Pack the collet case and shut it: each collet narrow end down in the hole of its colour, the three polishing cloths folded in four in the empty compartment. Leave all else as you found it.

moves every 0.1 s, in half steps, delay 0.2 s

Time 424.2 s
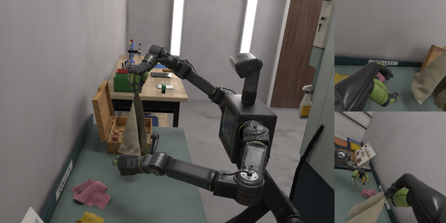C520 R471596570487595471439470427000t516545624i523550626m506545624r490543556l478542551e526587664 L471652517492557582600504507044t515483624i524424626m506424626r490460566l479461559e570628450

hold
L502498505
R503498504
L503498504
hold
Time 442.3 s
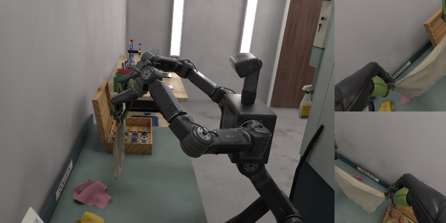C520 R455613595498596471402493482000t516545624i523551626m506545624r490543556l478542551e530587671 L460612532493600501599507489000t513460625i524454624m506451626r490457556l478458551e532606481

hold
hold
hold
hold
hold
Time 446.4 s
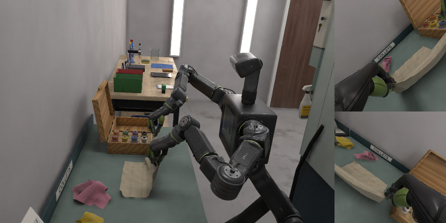C520 R496657593498598481402495480000t516545624i523551626m506545624r490543556l478542551e533597683 L501660530493600501599507489000t513460625i524454624m506451626r490457556l478458551e558630456

R473532499504500500500 L476532498
R460526499 L463524496
R456524497502500501500 L462524498
R461528497 L466528500
R464532499 L467528498
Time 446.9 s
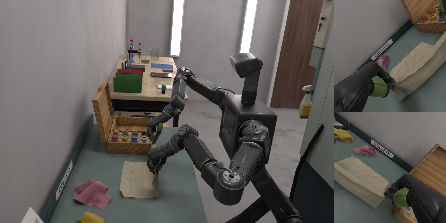C520 R491667593499599484402495480000t516545624i523551626m506545624r490543556l478542551e529601680 L497668529493600501599507489000t513460625i524454624m506451626r490457556l478458551e557634457

R466534500502500501500 L469530499
R467532498 L471530498
R470530497 L471528498
R478524499 L479520498
R486514501 L488512501
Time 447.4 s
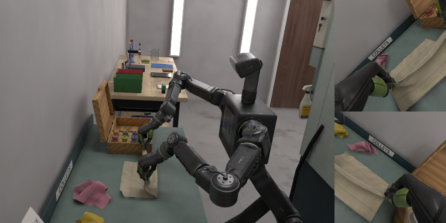C520 R481676592499599485402496480000t516545624i523551626m506545624r490543556l478542551e525607676 L487677529493600501599507489000t513460625i524454624m506451626r490457556l478458551e555638460

R495504502
hold
L503498499
hold
hold
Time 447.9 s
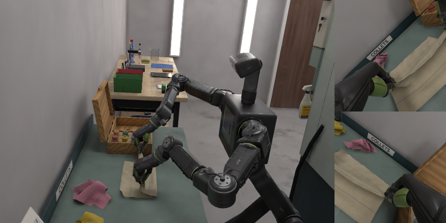C520 R478679592498599485402495480000t516545624i523551626m506545624r490543556l478542551e524608676 L485680529493600501599507489000t513460625i524454624m506451626r490457556l478458551e554639460

hold
R494502499 L496500500498500499500
R486506497503500499500 L488504498499500497500
R481508497 L483506498499500497500
R480508496501500498500e491500484 L481506497499500497500
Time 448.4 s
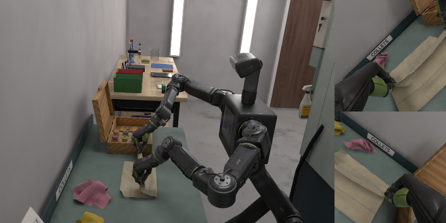C520 R476680592498599486402496480000t516545624i523551626m506545624r490543556l478542551e523609674 L483681528494600501599506489000t513460625i524454624m506451626r490457556l478458551e554639461

R480510496502500496500e490498481 L479508498500500496500
R477510497502500496500e489500478 L477508497500500496500
R475512496502500496500 L477510497498500495500
R475510496502500496500 L479508498498500495500
R479510498502500496500 L481508497498500495500
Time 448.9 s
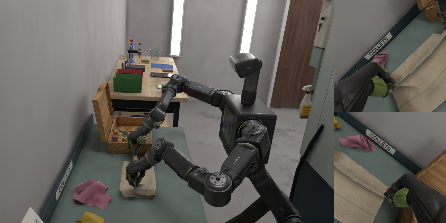C520 R470683591502599488402499480000t516545624i523551626m506545624r490543556l478542551e521609670 L477684527498600500599502489000t513460625i524454624m506451626r490457556l478458551e550640463

R483510498502500496500 L482508499500500496500
R485508499502500496500 L484508500500500496500
R484508500502498496500 L485508499500500496500
R486508501503500495500 L488506501500500496500
R490508501502500496500 L490506501499500497500
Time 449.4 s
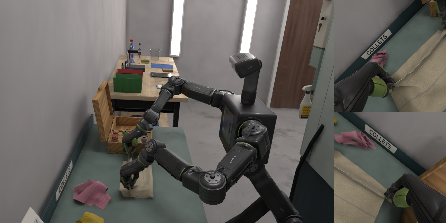C520 R464687590506599490402503479000t516545624i523551626m506545624r490543556l478542551e519610666 L472687527504600500599496489000t513460625i524454624m506451626r490457556l478458551e547640466

R493506501502500496500 L491504500497500496500
R496504500 L493502501
R497500501
hold
R502496501
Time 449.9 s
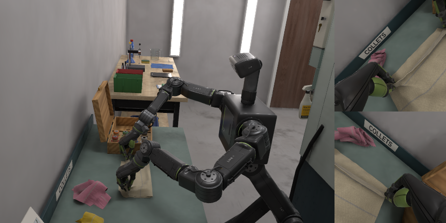C520 R462689590509599491402507479000t516545624i523551626m506545624r490543556l478542551e518611663 L470688527506600499599494489000t513460625i524454624m506451626r490457556l478458551e544641468

hold
R502498501t503530484i496485493m498488493 L502500501m498516490
R502500501501500503500t502519490i498492496m499497496r500499502l500499501 L500500500501500503500t504477489i497505497m499508494r500501502l500501501
R502504501501502507500t500496498i500507499m501515502r500499503l501498505 L497500501502498505500t502499497i500490501m500492498r500502506l501501503
R501504498500504509500t499482501i500518500m502527504r500497508 L497500501501498507500t502515500i501479501m500485500l501503506
R500504500501504510500t499474502i500520501m501522503r500498505 L500500500501498507500t501519501i500481501m499482501l501502507
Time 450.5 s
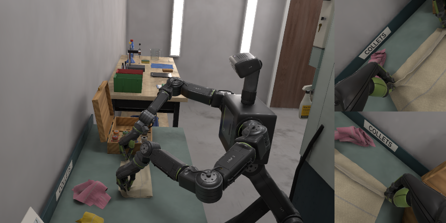C520 R462689590506599492402504480000t516547623i524552626m506548623r490542557l478541552e518612663 L469688527504600500599496490000t514458624i524451625m507449624r490459558l478459552e545641468

R500502500501502510500t499476501i499516499m500514500r500499503l500500502 L500500500501498507500t500518501i499484499m500484501r500500502
R500502500500502509500t500489500i499506499r500500502l500500502 L497498501501498507500t500507500i499494500m500493500r500500502
R496502498500504509500t500498500 L496498503499498506500t500501500r500500502
R495502497500504509500r500500502l500500502 L495498502499498506500r500500502l500500501
R495500497501502507500i500499500r500500502 L496498500r500500502
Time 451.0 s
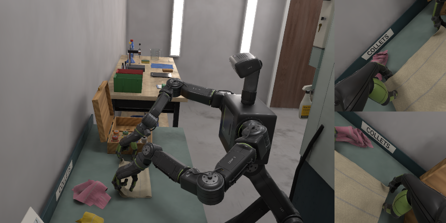C520 R461690589497600492402496483036t515521624i523572625m507571625r490540564l478540557e517613663 L468689526498600500600502492032t515477624i524430625m506430625r490459563l479461559e546642468

R492498498 L496496500r500500502
R490498497l501499501 L495496502
R488498496 L495494502
R487498495 L493494501
R487496495 L493494501
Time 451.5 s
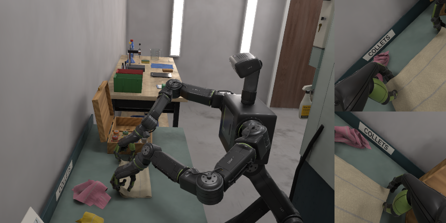C520 R458691588494600493402493484034t515522624i523571625m507571625r490540566l479539559e516614661 L466689526497600500600503492031t515476624i524430625m506430625r490460566l479461560e545642468

R487496495 L494494499
R486496497 L496492500
L497494501
hold
hold
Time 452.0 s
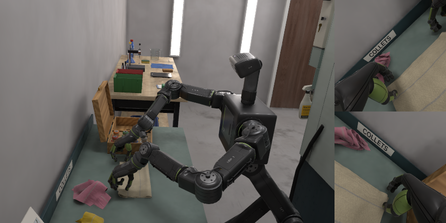C520 R454690587494600493402493484034t515522624i523571625m507571625r490540566l479539559e515614658 L464688526497600500600503492031t515476624i524430625m506430625r490460566l479461560e544642469

hold
R500490500t500489500i500511501m500511500 L501490498
R496482498 L498482495
R496478495t500491500i500509500 L497476494
R497478496 L497474494
R498474499 L500470496
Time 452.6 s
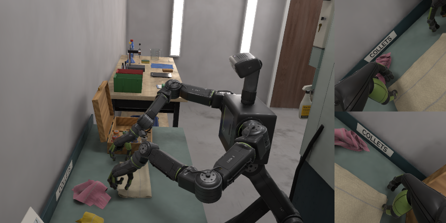C520 R453688587494600492402493484053t515513624i523581626m507581625r490540566l479539559e515613658 L463686525497600500600503492031t515476624i524430625m506430625r490460566l479461560e544641469

R499470502e502478496 L504470502
R500464504496500498500 L507470513502498501500
R501460507494500499500 L512470525
R504458514488502498500 L521470541503498499500
R506454519484502496500 L529472556503496499500
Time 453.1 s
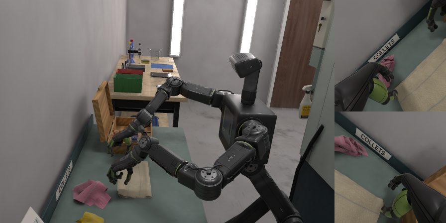C520 R452681586495599491401493484056t515511624i523582625m507582625r490540566l479539559e517608659 L463678526496600501600504493031t515476624i524430625m506430625r490460566l479461560e543638469

R509450525482502495500 L535474574504496497500
R512448532481504494500 L541480584504496497500
R514448537481504494500 L544488595504496497500
R514452542481504494500 L542494603504496497500
R514458546478504495500 L540502603503496499500
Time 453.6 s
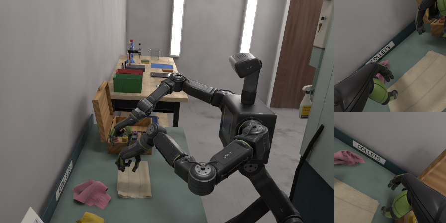C520 R454668592498597476401495488056t515511624i523583625m507582625r490540566l479539559e523605672 L472672544498600504600503496031t515476624i524430625m506430625r490460566l479461560e536637477

R515464549475506496500 L537510604500494500500
R515470549475506496500 L533518600500492500500
R515474549475506496500 L526522594501492498500
R515482544475506496500 L522526580501494498500
R511486538477506497500 L518526567500494500500
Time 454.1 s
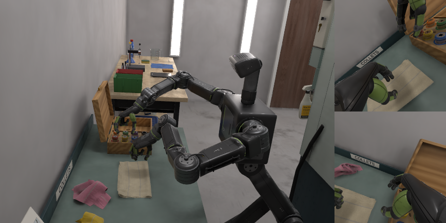C520 R457658604500589455400497494056t515511624i523583625m507582625r490540566l479539559e533607687 L482675572498600505600502502031t515476624i524430625m506430625r490460566l479461560e525640498

R509490530481506497500 L515526552
R507492524485504499500 L510524540e490496535
R507494517488504498500 L506520526e493494526
R506496515491504500500 L504516518e497502519
R506496510493502501500 L503516511
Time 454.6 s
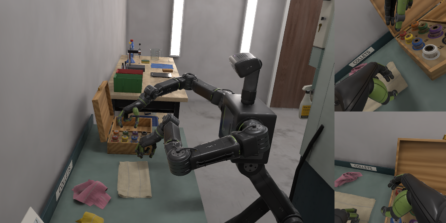C520 R459655613500580440400499499056t515511624i523583625m507582625r490540566l479539559e540611695 L486682587498600505600501506031t515476624i524430625m506430625r490460566l479461560e522642509

R505500507494502499500 L503514506
R504500505494502499500 L503512504
R504498505493502501500 L501510503
hold
L503500499
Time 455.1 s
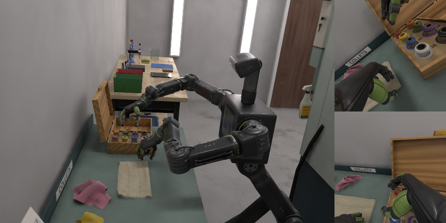C520 R460655616499575434400500502056t515511624i523583625m507582625r490540566l479539559e544614698 L486687591498600505600501506031t515476624i524430625m506430625r490460566l479461560e521644513

hold
hold
L501496498500498500500
hold
R502498496
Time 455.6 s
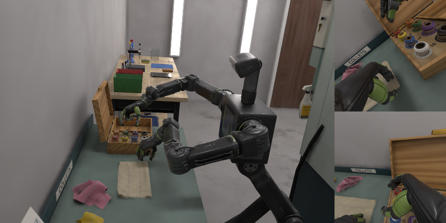C520 R460654616498574433400500502056t515511624i523583625m507582625r490540566l479539559e544614698 L486687591498600505600501506031t515476624i524430625m506430625r490460566l479461560e521644513

hold
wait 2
L500500496t500512500i500488500m500488500
L498500495
L497500494500498500500i500491500
L494500494
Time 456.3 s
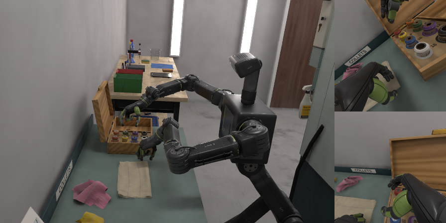C520 R460655616498574433400500502056t515511624i523583625m507582625r490540566l479539559e544614698 L486687590498600505600501507042t515481625i524424626m506424625r490460566l479461560e522644513

L494500494501498498500t500501500
L495500493501498498500
R502496496 L497502494500496500500
L498504495
L500506496
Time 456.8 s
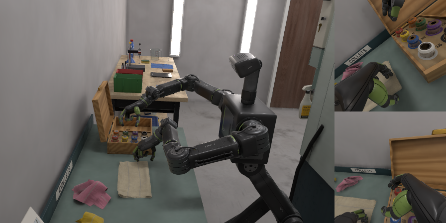C520 R460655616498574433400500502056t515511624i523583625m507582625r490540566l479539559e544614698 L484688589499600505600500509054t515488624i524419626m506418625r490460566l479461560e522644512

L499508497
L499508497
L501508498
L501508498
L503508499
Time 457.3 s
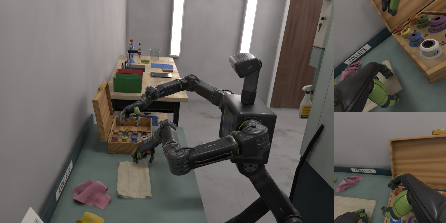C520 R460654616498574433400500502056t515511624i523583625m507582625r490540566l479539559e544614698 L483690589499600505600500509054t515488624i524419626m506418625r490460566l479461560e522645512

L504508497
L504506497
L505506498
hold
Lm500501501
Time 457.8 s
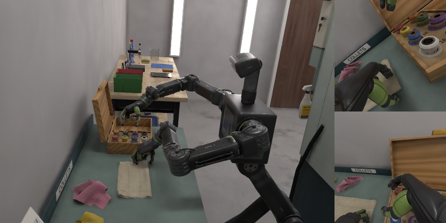C520 R460654616498574433400500502056t515511624i523583625m507582625r490540566l479539559e544614698 L483692589498600505600501510054t515488624i524419626m506418625r490460566l479461560e522646512

hold
L504506497t500495500i500505500m500505501
L501506498
L499506497t500495500i500505500m500505500
L497506496t500496500i500505500m500505500
L497506496t500496500i500506500m500505500
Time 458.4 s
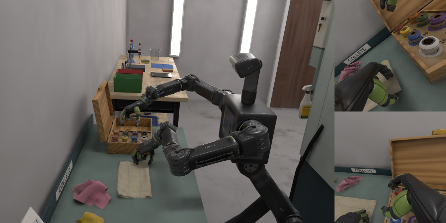C520 R460654616498574433400500502056t515511624i523583625m507582625r490540566l479539559e544614698 L483692589498600505600502510046t515484624i524423626m506422625r490460566l479461560e522645512

L497506496t500496500i500506500
L497506496t500496500i500506500m500504501
L497506496t500495500i500506500m500504501
L496506498t500495500i500506500m500504501
L496506498t500495500i500506500m500505500
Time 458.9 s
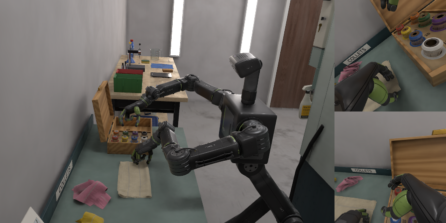C520 R460654616498574433400500502056t515511624i523583625m507582625r490540566l479539559e544614698 L481692589498600505600501510034t515479625i524431626m506430625r490460566l479461560e522645512

L499506497t500495500i500506500m500504500
L499506497t500495500i500506500m500504501
L497506496t500494500i500506500m500504501
L497506496t500494500i500506500m500504501
L497506496t500494500i500506500m500505501
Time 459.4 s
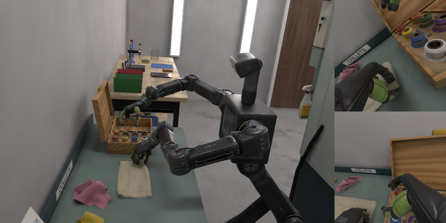C520 R460654616498574433400500502056t515511624i523583625m507582625r490540566l479539559e544614698 L479692589498600505600501510019t515473625i524440626m506438625r490460566l479461560e522645513

L497506496t500494499i500506499m500505500
L497508496t500493499i500506499m500505500
L498506499t500493499i500506499m500505500
L498506499i500504500
L499504497t499497499i500504499m500504500
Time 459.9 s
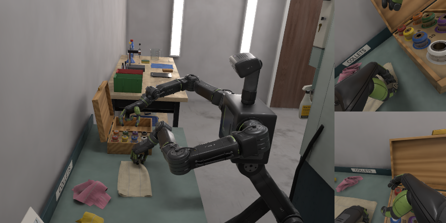C520 R460654616498574433400500502056t515511624i523583625m507582625r490540566l479539559e544614698 L477692588498600505600501510006t516468625i524449625m506445625r490460566l479461560e522644513

L502502496t500491497i499502499m500502499
Lt501478493i497507497m499507497r500500498l500499498
L504500497t503468486i496512494m499512493r500500497l501500497
L504498497t504466484i496515493m498514492l501500497
Lt504468485r500500497l501499497
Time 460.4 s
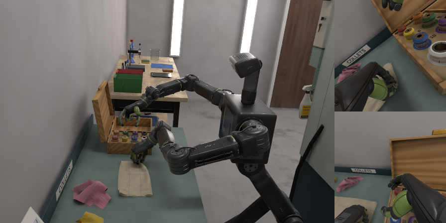C520 R460654616498574433400500502056t515511624i523583625m507582625r490540566l479539559e544614698 L477692588499600505600501510000t515464624i524450625m507448624r490459564l479461558e522644513

Lm496513493r500500497l501500497
Lt505468485i499517492l500500498
Lr500500497l500500498
Ll500500498
Li498517492r500499497l500499498
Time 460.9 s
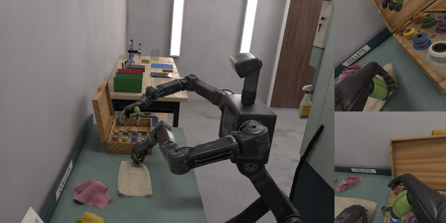C520 R460654616498574433400500502056t515511624i523583625m507582625r490540566l479539559e544614698 L477692588499600505600501510000t513464624i520449625m508449624r490460560l479461555e522644513

Ll500499498
R504498497 L501496498
R505500496e500494500 L501490498t505467485r500499499l500499499
R507502492500502500500 L500476496l500499499
R508502489497504501500 L497462494m497514493r499499499e497488496
R509504487496504500500 L495454488504500500500r499499499
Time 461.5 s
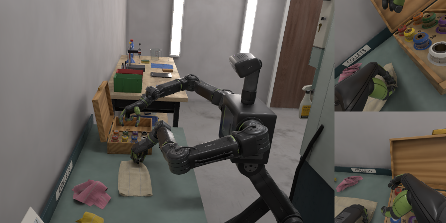C520 R460655616498574433400500503056t515511624i523583625m507582625r490540566l479539559e544613698 L477690588499600505600500510000t514463624i523451625m508448624r490458557l478459551e521642513

R510504485496504500500 L496452482509502500500
R510504485497504501500 L495452477512502502500m501514492
R510504485497504501500 L494454474513502500500
R509504487497504501500 L494456474513504500500
R509504487497504501500 L492454473512504502500
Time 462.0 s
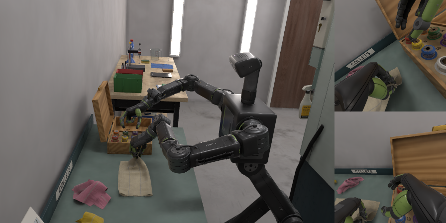C520 R462656612495572431400500506056t515511624i523583625m507582625r490540566l479539559e544614698 L475679585499599512600500509000t513463624i523451625m504449625r490458556l478458551e522639505

R509504487496504500500 L492456468515502501500
R509504487496504500500 L493460467518500501500
R510504485497504501500 L492462464517498502500
R510506485497504501500 L491464461519496503500
R508506486497506501500 L492466459520496502500
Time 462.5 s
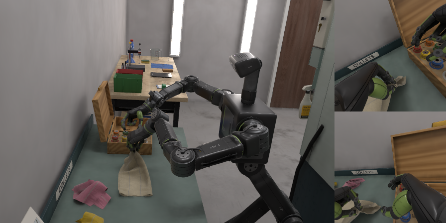C520 R464658609492569428401500510056t515511624i523583625m507582625r490540566l479539559e543616698 L472667577498597526600500507000t513463624i523450625m505449625r490458556l478458551e525636494

R508504486497504501500 L492468459520498502500
R508504489497502501500 L493472467515498501500
R507500492497502501500 L496482478511498501500
R505500496 L499490488
hold
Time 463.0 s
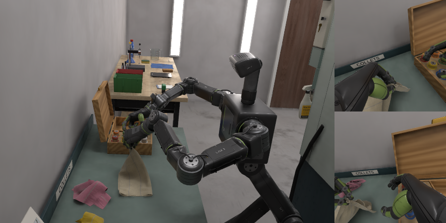C520 R465659606489567427401499514056t515511624i523583625m507582625r490540566l479539559e543618698 L469659568496591541600500510000t513463624i523450625m505449625r490458556l478458551e530637484

hold
hold
hold
hold
L502498496
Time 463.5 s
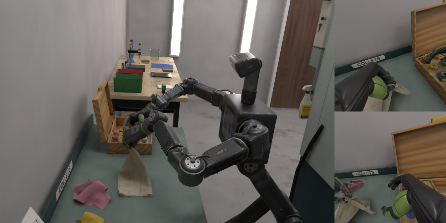C520 R466660606489567426401500514056t515511624i523583625m507582625r490540566l479539559e543619698 L469659568495591542599500510000t513463624i523450625m505449625r490458556l478458551e531637484

hold
hold
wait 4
R507506488t500506500i500495500m500495500
R511516476
R513522468498502499500i500495500m500495500
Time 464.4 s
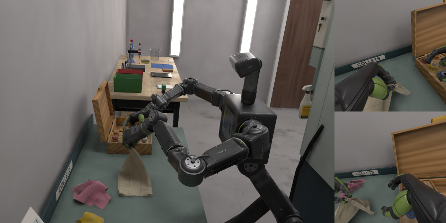C520 R466660606489567427401499514056t515511624i523582625m507582625r490540566l479539559e543619698 L469659567495591542599500510000t513463624i523450625m505449625r490458556l478458551e531637484

R512524465t500504500i500498500
R514526462497500501500t501512498i500494499m500494498r500500498l500500498e480520482
R515528460t500503500i500498500m500498500r499500500l499500500
R516530458t500497500i500501500m500501500r500500501l500500501 L503498499
R514530458i500502501
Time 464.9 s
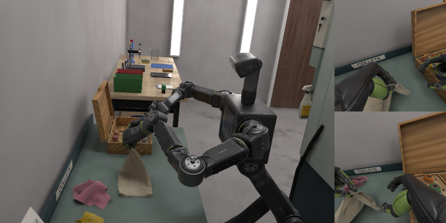C520 R469668595489566425401500515035t516524624i523574625m506574624r490540565l479539558e537625693 L469659567495591542599500510000t513463624i523450625m505449625r490458556l478458551e531637484

R512528461497500501500
R509528462
R507526465
R504524468
R502520471
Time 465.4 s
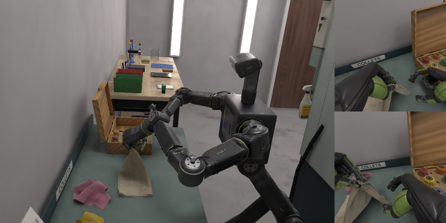C520 R471676585489565425401500515044t515517624i523576626m507577625r490540566l479539560e532633687 L469659567495591542599500510000t513463624i523450625m505449625r490458556l478458551e531637484

R500518475
R499516481
R499514481
R497512485
R497510485
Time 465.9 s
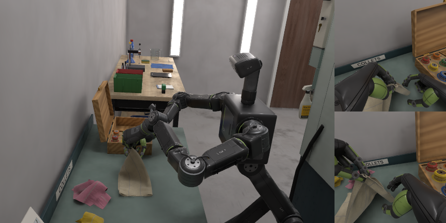C520 R471681578489565424401500515044t515517624i523576626m507577625r490540566l479539560e529638681 L469659567495591542599500510000t513463624i523450625m505449625r490458556l478458551e531637484

R498508487
R499506490
R500502496
hold
hold
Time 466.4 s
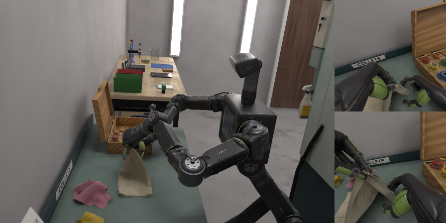C520 R470684575489565424401500515044t515517624i523576626m507577625r490540566l479539560e528640679 L469659567495591542599500510000t513463624i523450625m505449625r490458556l478458551e531637484

hold
hold
R502498501
hold
R502498501
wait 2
Rt500506500i500494499m500496500
hold
R501498498i500494500m500496500
Rt500504500i500496500m500496500
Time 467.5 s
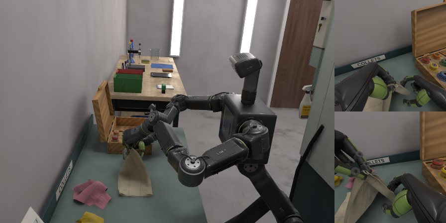C520 R470684576489565424401500515036t515521624i523571625m507574625r490540566l479539560e528640679 L469659567495591542599500510000t513463624i523450625m505449625r490458556l478458551e531637484

Rt500504500i500496500m500496500
Ri500495500m500496500
Rt500504500i500496500m500496500
Rt500504500i500496500m500496500
Rt500504500i500495500m500496500
